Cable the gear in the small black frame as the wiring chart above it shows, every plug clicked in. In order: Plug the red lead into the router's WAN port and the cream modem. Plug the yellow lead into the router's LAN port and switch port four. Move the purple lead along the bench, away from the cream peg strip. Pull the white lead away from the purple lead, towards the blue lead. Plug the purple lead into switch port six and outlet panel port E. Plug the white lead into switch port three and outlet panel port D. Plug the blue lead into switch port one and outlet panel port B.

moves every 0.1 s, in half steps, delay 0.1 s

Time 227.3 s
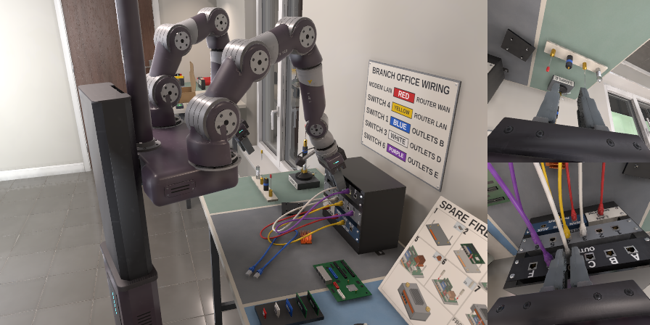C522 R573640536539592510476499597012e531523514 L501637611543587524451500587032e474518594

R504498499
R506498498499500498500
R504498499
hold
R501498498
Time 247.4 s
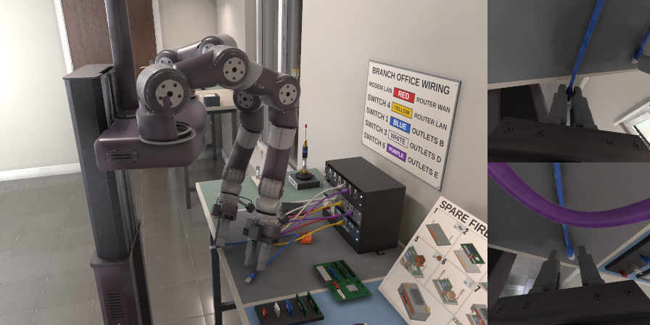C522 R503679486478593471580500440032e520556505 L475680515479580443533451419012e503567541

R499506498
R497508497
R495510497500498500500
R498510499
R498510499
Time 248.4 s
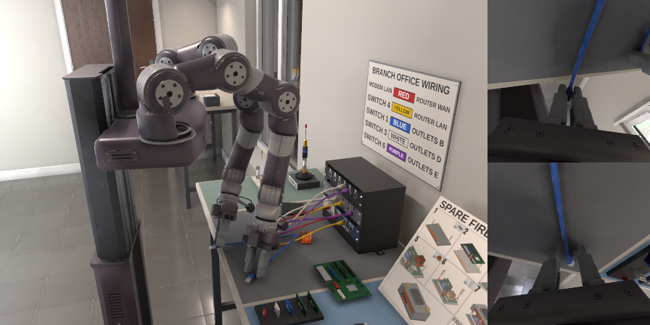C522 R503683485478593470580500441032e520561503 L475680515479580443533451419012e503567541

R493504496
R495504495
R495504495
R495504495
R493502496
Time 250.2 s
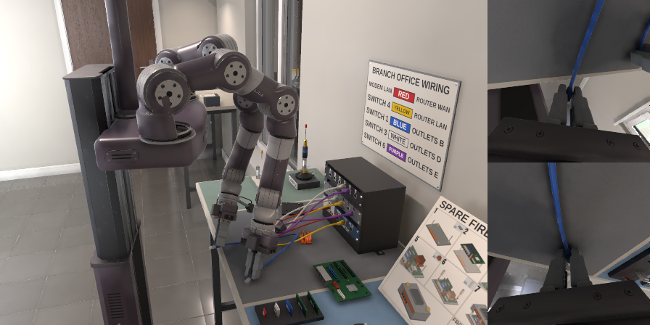C522 R501685483478593470581500441012e519562502 L475680515479580443533451419012e503567541

R498486501
R498478501
R498484499
hold
hold
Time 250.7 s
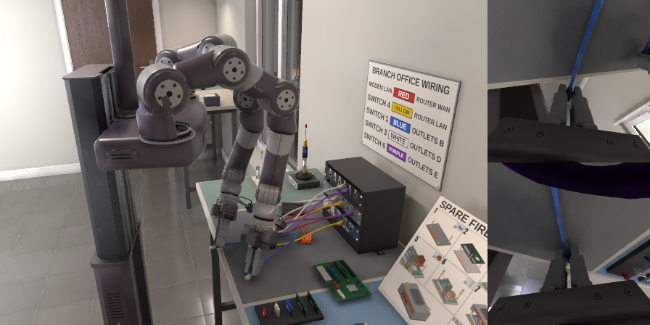C522 R501682483479593470581500441012e519559502 L475680515479580443533451419012e503567541

hold
B497498500
R496498501 B487494500
B474487500
B462481500
B453476500
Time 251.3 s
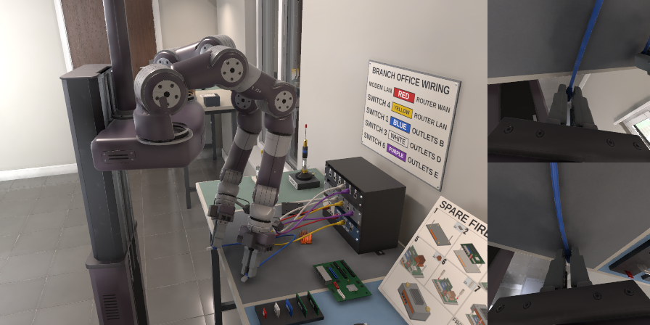C522 R497682481478593470581500441012e514559499 L471680513478579443534451419012e497567538

B447474499
B448474499
B453476500
B461480500
B471486500
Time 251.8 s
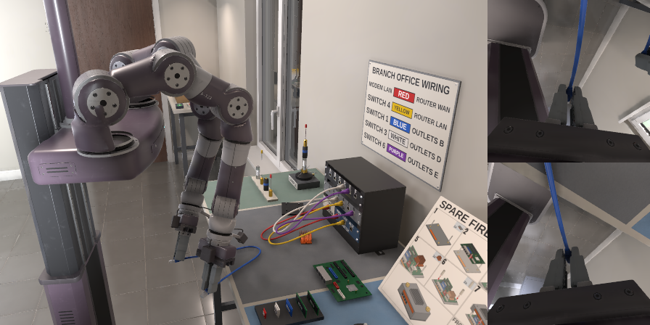C522 R470681464479593470581500441012e489559484 L444680496479580444533451419012e472567523

B485493500
hold
hold
hold
hold
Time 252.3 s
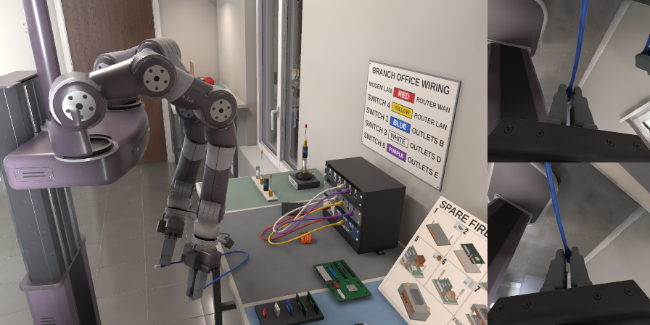C522 R463682460479593470581500441012e481559480 L437680492479580443533451419012e465567519

hold
hold
hold
hold
R502496501 L504496501
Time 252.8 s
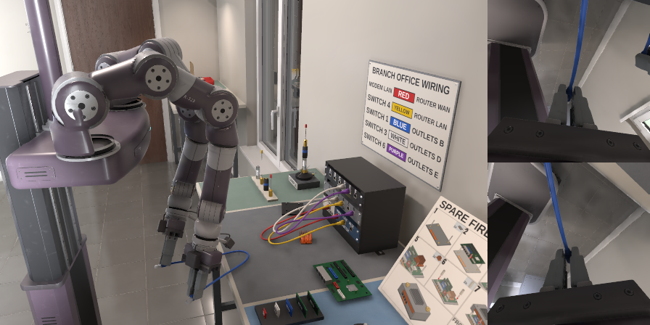C522 R463682460479593470581500441012e481559479 L437680492479580443533451419012e465567518

R519478501500496500500 L519480503500496500500
R538458502500490500500 L538458502500490500500
R559440504500484500500 L557440503500484500500
R569430503500480500500 L569428503500480500500
R576420503500474500500 L578420503500476500500
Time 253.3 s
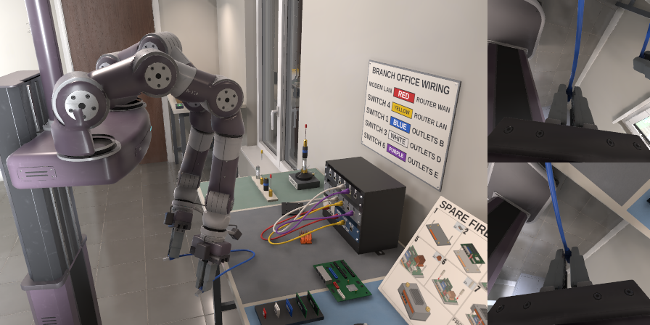C522 R471674461481593469585500447012e484551479 L445672493483580442539451422012e468559521

R573420502498470501500 L576420503500472500500
R569422501498466501500 L569422503500466500500
R561426503500464500500 L563426503498464501500
R555428503499462498500 L559430502498462501500
R552432502498462499500 L555432503500462500500
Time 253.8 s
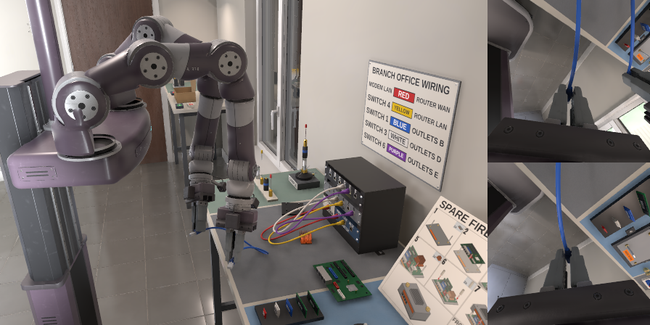C522 R491653462490593465596500473012e486531478 L465652494499580440559452435012e472537527

R552434502498462501500 L553434504500462500500
R551432502500462500500 L551436504500462500500
R545422504500462500500 L548442507498462501500
R536410502498464501500 L540450509496462501500
R521398502498470501500 L531460514497462503500
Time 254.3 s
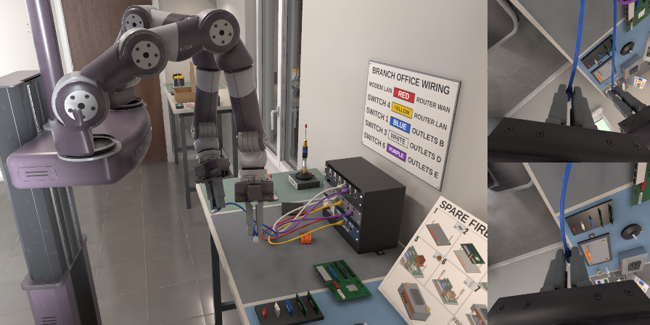C522 R505634463503593464600500508012e482515476 L479635496520580443578452460012e467520529

R509394504498474499500 L524468520495462505500
R501414504498472499500 L517478524493464506500
R499440504498468499500 L513482525493464506500
R497470505496464499500 L513484525494464508500
R497490505496462499500 L513486525492464509500
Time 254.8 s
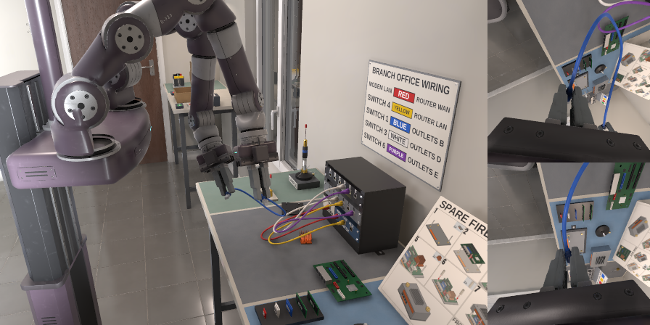C522 R508611464515592465593499536012e470496473 L486627501535578448589455492012e464513532

R498498507498462499500 L513486525492464509500
R498498507498464499500 L511486526491464507500
R495498505498464499500 L510486526493464506500
R495498505498462499500 L511484526494464508500
R496498507499462498500 L510484526492464509500
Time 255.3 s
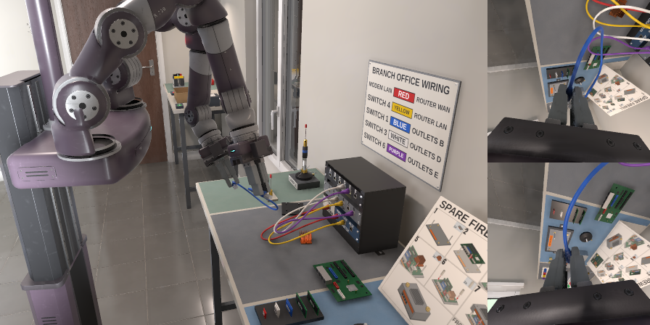C522 R508609466528591469575500566012e467493473 L490624508545577456589462526012e463510534

R498500507499462498500 L510486526492464509500
R498498507499462498500 L512486528494464508500
R496498507499462496500 L512486528494464508500
R496498507499462496500 L510484526493464506500
R496498507499462496500 L510484526491464507500
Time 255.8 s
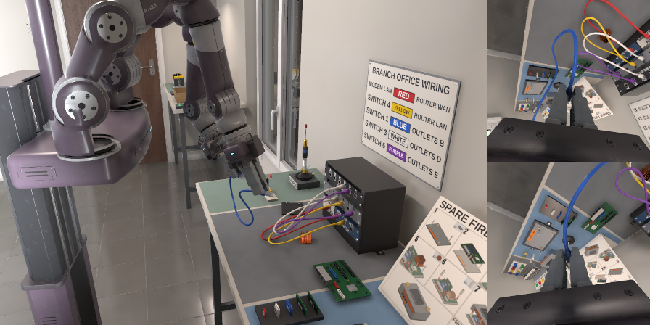C522 R508609468539590480547499588012e464492470 L493620516552579467578472556012e461505535

R496498507499462498500 L510486526492464509500
R494498508499464498500 L510486526494464508500
R496498507499468498500 L510486526494464508500
R497498505499474498500 L508486527494464508500
R497498505499480498500 L508486527494464508500
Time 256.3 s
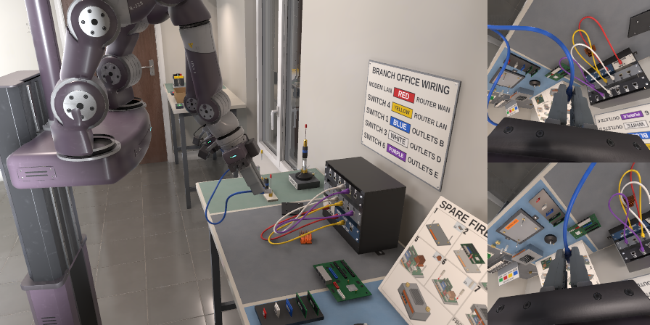C522 R507609470546589494513500599012e460493465 L497616524555581481553484583012e458500536

R495498505499482498500 L508486527492464509500
R495498504499484498500 L508486527491466507500
R497498503499484498500 L508484529493464506500
R497498503500486500500 L508484529494464508500
R497498503502488499500 L508486527494464508500
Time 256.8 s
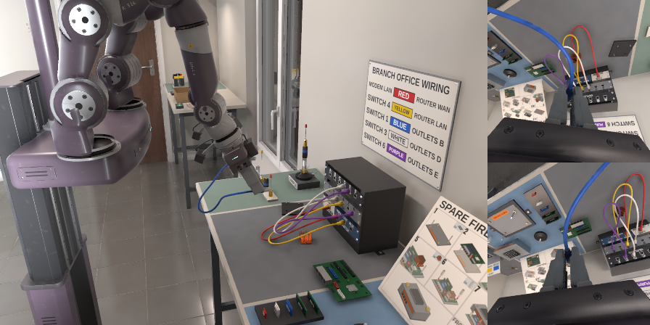C522 R507609471548588501498500600012e458493464 L499613531554584492526492596012e456496537

L507488525494466508500
R498498499500498500500 L507486523494468508500
L504488520493474506500
L502492514495482504500
L500496506499490502500
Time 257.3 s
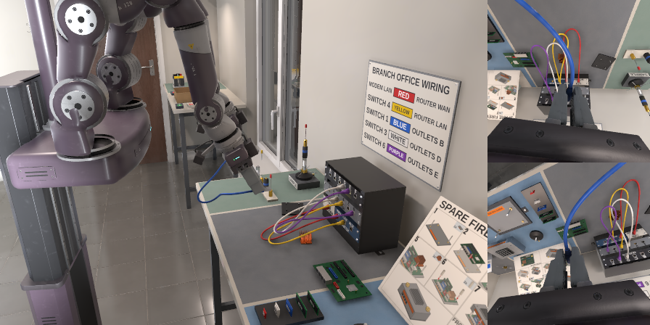C522 R507609471548588504492500600012e458493462 L501609537549587502496500600012e454492538

L499498502
hold
hold
B501500500
B507503503
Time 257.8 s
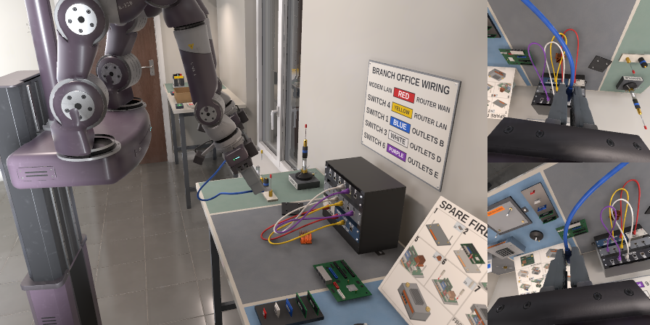C522 R507609471548588504492500600012e458493462 L502609538548588504492500600012e454492538

B518507510
B531513517
B541517522
B550521525
B554523528
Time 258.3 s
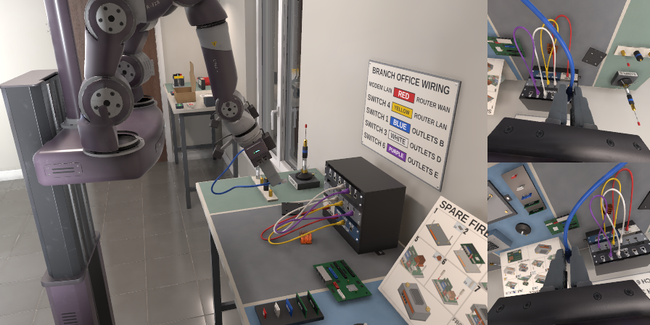C522 R521609484548588507487500599012e471493471 L512609551548588506487500599012e464492547

B556524529
B554523529
R492496500 B548520525
B539517521
B528512515
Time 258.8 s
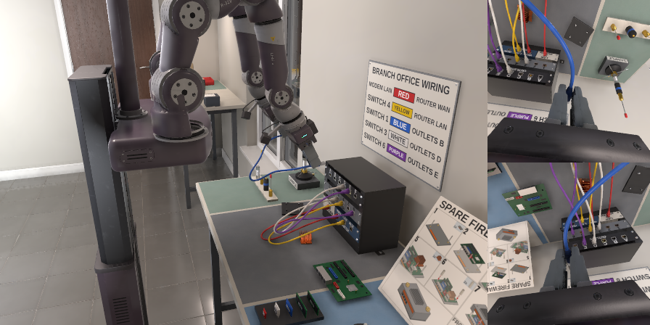C522 R550609513546588511477500597012e500493494 L534610578547588511477500597012e485492569

B516507509
hold
hold
hold
hold
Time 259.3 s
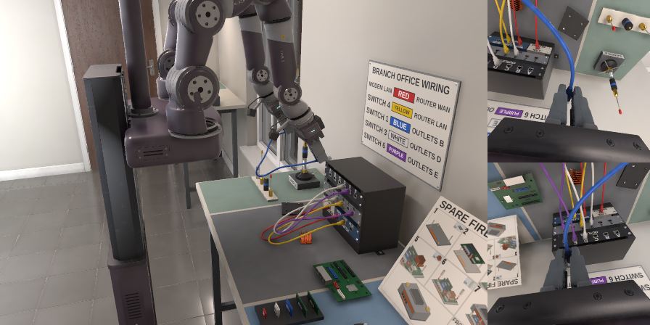C522 R553609518547588512475500597012e507493501 L536609584547588512474500597012e490492575

hold
hold
hold
hold
hold
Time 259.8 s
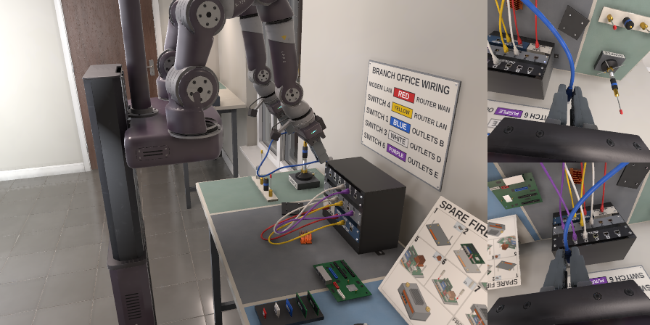C522 R555609519546588512475500597012e508493501 L538609584546588512474500597012e490492575

hold
hold
hold
R500504500 L516516483
R497510497501500502500 L531532462499500502500
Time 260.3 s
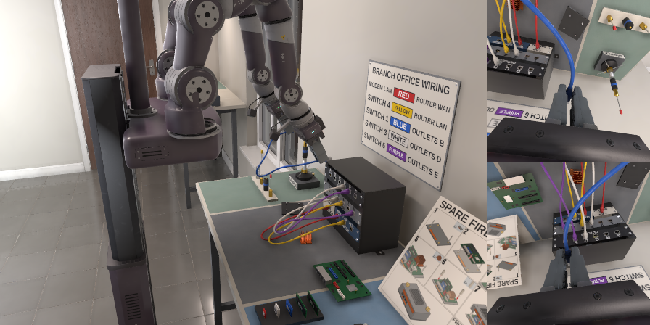C522 R554609519546588512475500597012e508493501 L538610583547588512474500597012e490492575

R498516494 L540550443497500505500
R498518494499500502500 L541562430497502505500
R496520495 L535570426499502504500
R496522495499500502500 L528574423499500504500
R496522495499500504500 L517576429
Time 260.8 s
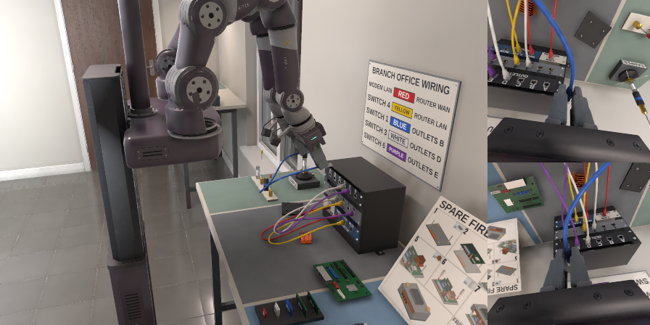C522 R554615517545589512475500597012e510496502 L548626567542590512474500597012e503505565

R496522495 L510570439499502502500
R495522495499498502500 L509560460
R497518497499498502500 L513550482498500501500
R498514499 L516544498
R498512499501500502500 L516540506
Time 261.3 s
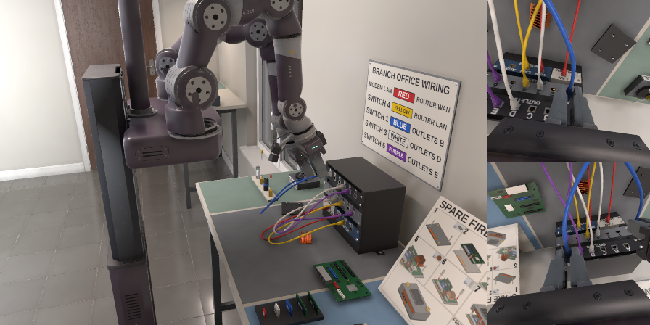C522 R554621516542590511474500597012e514501503 L552643556540591511474500597012e511522554

R498510499 L516536506
R498506499 L514530504
R496502499 L507518502
hold
hold
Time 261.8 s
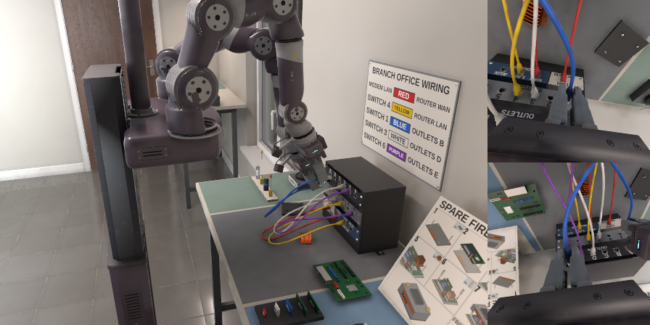C522 R554623516541590511474500597012e516503503 L556651557540591511474500597012e514532555

hold
hold
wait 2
R499498502
hold
hold
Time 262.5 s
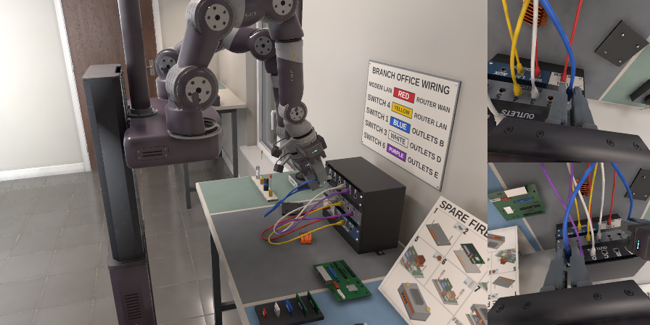C522 R554623516541590511474500597012e516503503 L556651557540591511474500597012e514532555

hold
L501504504501504496500
L505510505502508491500
L508512506502508491500
L508512506504508491500
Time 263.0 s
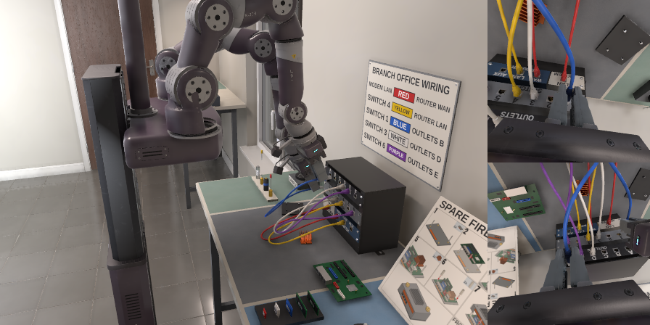C522 R554623516541590511474500597012e516503503 L557653558544589510478500597012e514534556

L505512505503510489500
L507512504501510489500
L505510505502508491500
L507508504502506493500
L512504505501504496500
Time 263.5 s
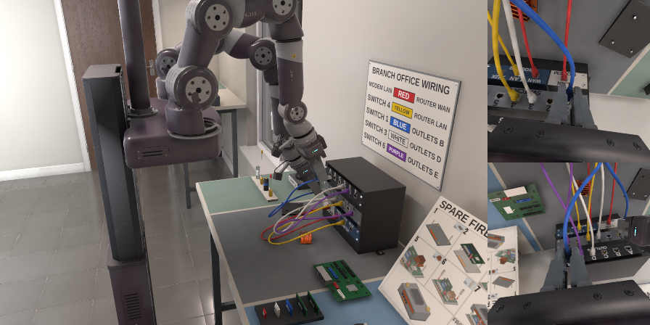C522 R554623516541590511474500597012e516503503 L560656559552585508486499599012e514540557

L512502505
L507500504
L501498502
hold
hold
hold
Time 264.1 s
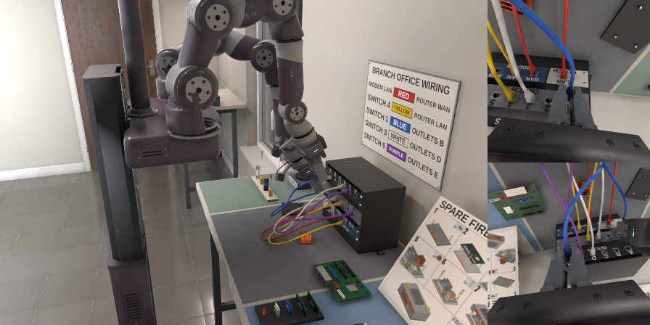C522 R554623516541590511474500597012e516503503 L562657560553584508487499599012e515541558

L500498500499500498500
hold
L500498500
L500498500
L501498502
L499500504
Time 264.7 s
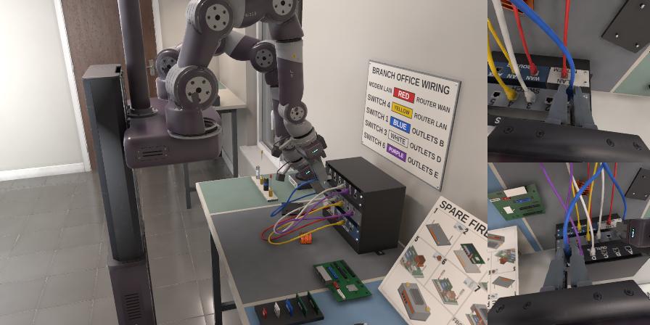C522 R554623516541590511474500597012e516503503 L563657560554584507487500599012e515541558

L500500506
L500500506
L501500504
L501500504500498500500
L498498501500492506500
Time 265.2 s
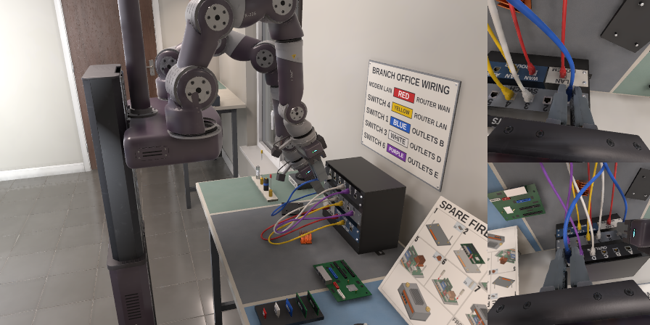C522 R554623516541590511474500597012e516503503 L563657561553584507487500599012e515541559

L498494499498486515500
L499492496497484518500
R496498501 L499492496496484516500
L497496497497490511500
hold
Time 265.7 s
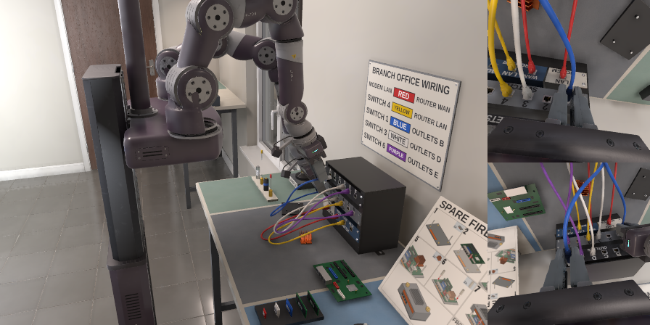C522 R554623516541590511474500597012e516503503 L564656560542590511476500597012e517539558

hold
hold
L501498502
L505498503
L507498502
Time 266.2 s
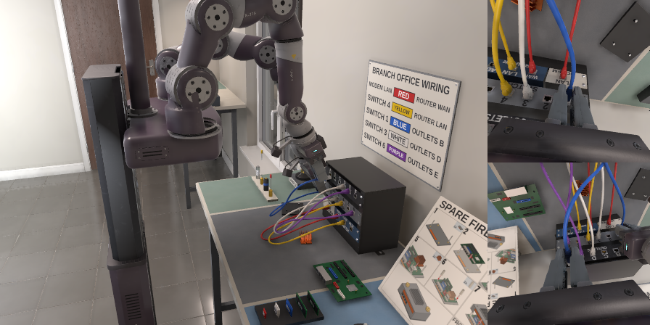C522 R554623516541590511474500597012e516503503 L564656560540591511474500597012e517538558

L507498502
L507498504
L509498504
L509498504
L507498504
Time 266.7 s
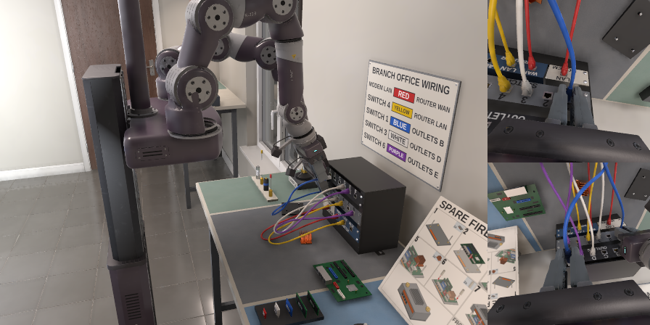C522 R554623516541590511474500597012e516503503 L566656561540591511474500597012e518539558

L509498504
hold
hold
hold
L502500501
hold
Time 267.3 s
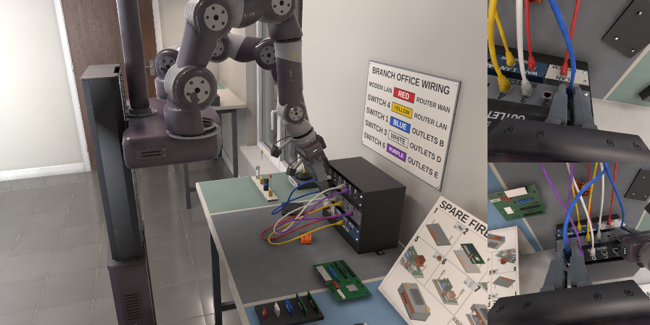C522 R554623516541590511474500597012e516504503 L566656561540591511474500597012e519539559

hold
L502498501
L501498502
L498498501
L496498499
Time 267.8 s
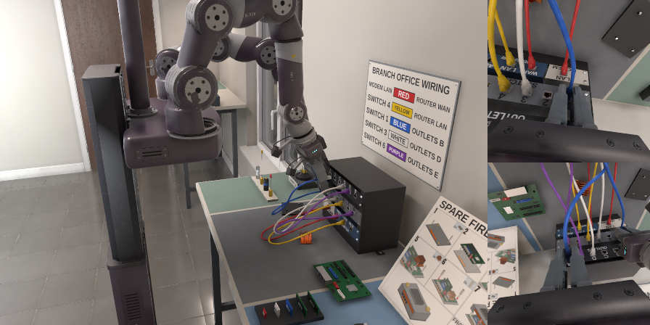C522 R554623516541590511474500597012e516504503 L566656561540591511474500597012e519539559

L491498498
L489498499
hold
hold
L496496499
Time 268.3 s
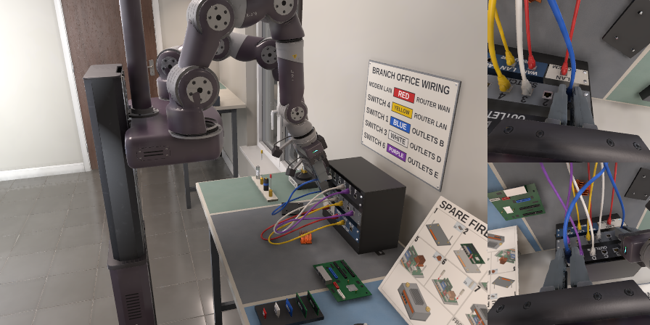C522 R554623516541590511474500597012e516503503 L566656561540591511474500597012e518539558

hold
hold
hold
L498498501
hold
hold
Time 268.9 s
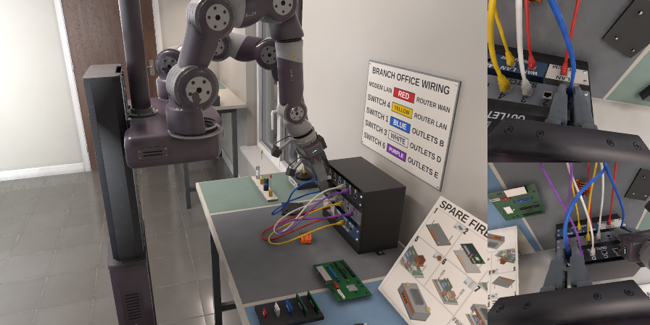C522 R554623516541590511474500597012e516503503 L566656561540591511474500597012e518539558

hold
L498498501500500500510
hold
hold
L487486498
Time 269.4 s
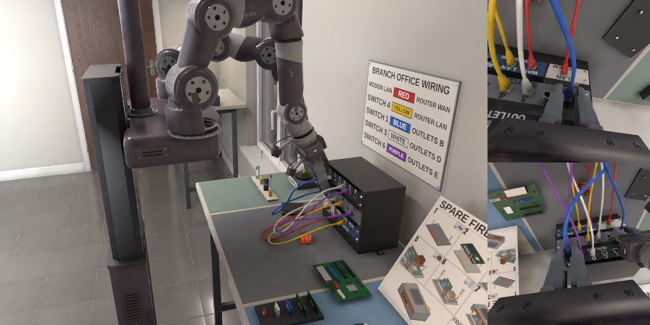C522 R554623516541590511474500597012e516503503 L567656561540591511474500597022e518539558

L476466494
L469450494
L469440494500500500510
L469430500
L465420510
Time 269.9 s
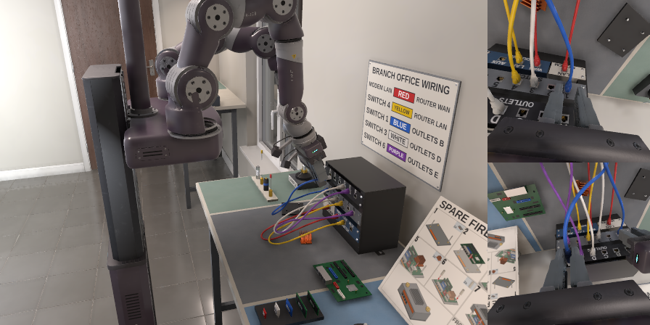C522 R554623516541590511474500597012e516503503 L561647559541591511474500597022e515529557

L455428532501500498500
L446448559
R497498518498500501500 L441464577501500498500
R496498543499502502500 L441472583501498498500
R497496569 L439476586501498496500
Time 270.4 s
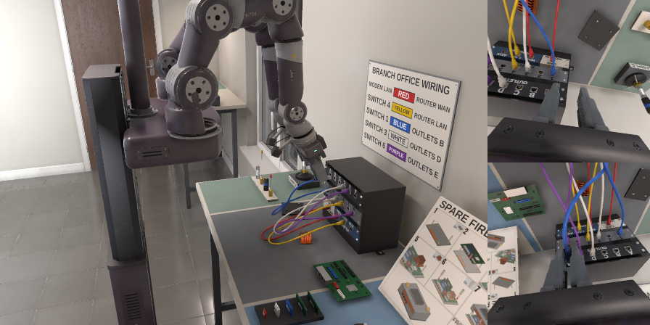C522 R554623517541591511474500597012e516504504 L549631570542590511475500597032e506512565

R498498588499500502500 L440476588501500496500
R498500594499500502500 L439474586503500497500
R498502588 L441474583503500497500
R501506570502500501500 L442474583503500495500
R504514551502500501500 L443476578
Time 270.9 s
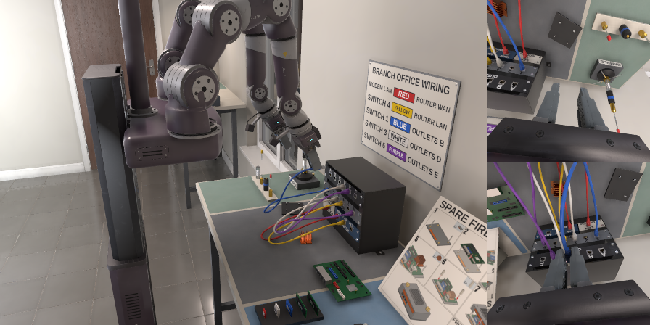C522 R553624541539592509475501597012e514506522 L532623594546588512475500597032e495503587

R508520535 L452480564501498498500
R511526524500500500500 L465486545
R513530515 L479490527
R515534510 L491494511502500499500
R514534506
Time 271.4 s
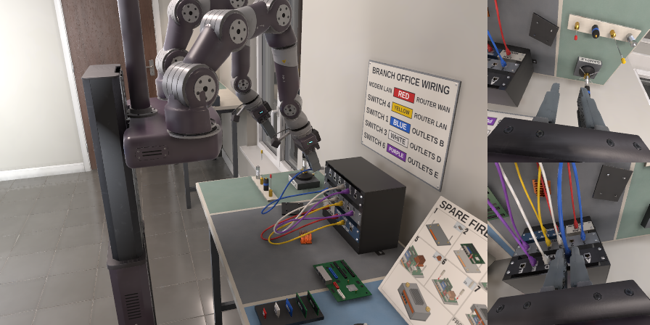C522 R556630549538592509476501597012e517512527 L523619607548587512475501597032e489500596

R513532502
R508520500
R501508498
hold
hold
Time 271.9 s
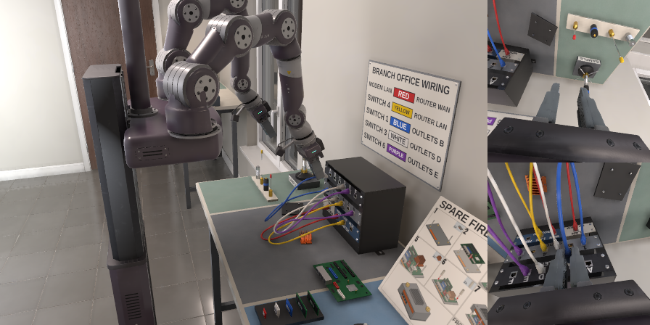C522 R559637550538592509476500597012e519519529 L523619607548587512475500597032e488500596

hold
hold
hold
R498498494 L499498498
hold
L499498496
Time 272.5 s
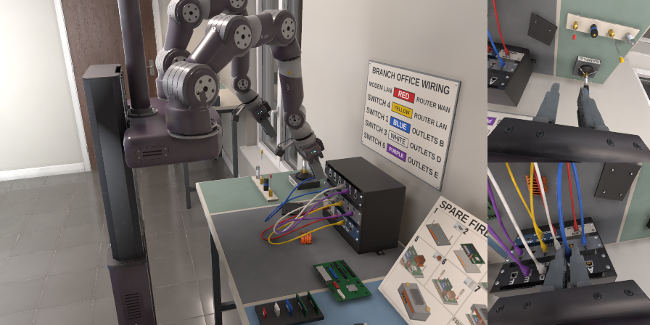C522 R559637550538592509476500597012e519519529 L523619607548587512475500597032e488500596

hold
hold
R502502499501496498500
R506506500502494493500
R506508500504492491500
